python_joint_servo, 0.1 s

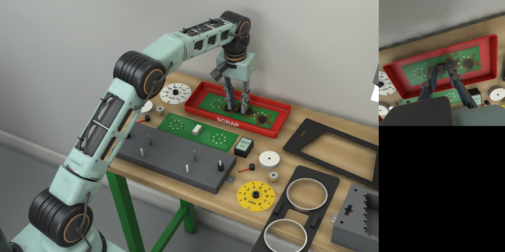R joints 4 51 0 56 0 73 -12, 671 -49 1, -1 0 -100, 13 -99 0, 30. Torso joints 256. Base. Camera -358 -755 1163, 53 47 -70, 59 -80 -9
arm.servo_j([0.071, 0.885, -0.005, 0.985, -0.002, 1.278, -0.207])
arm.gripper.move(0.030)
torso.move(0.256)
base.move(0.000, 0.000, 0.000)

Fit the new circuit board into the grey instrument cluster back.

arm.servo_j([0.066, 0.834, -0.005, 1.019, -0.002, 1.294, -0.201])
arm.gripper.move(0.033)
